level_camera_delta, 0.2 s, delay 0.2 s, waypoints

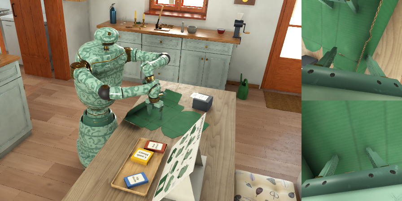R 62 878 1435, 8 99 11, 80 0 -60, 79. L 61 815 1577, 30 93 -21, -74 37 56, 81. Base. Camera 893, 2 47 88, 100 -4 0

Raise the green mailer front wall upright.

R499515502501500501501 L479535524523502555499 B500500500
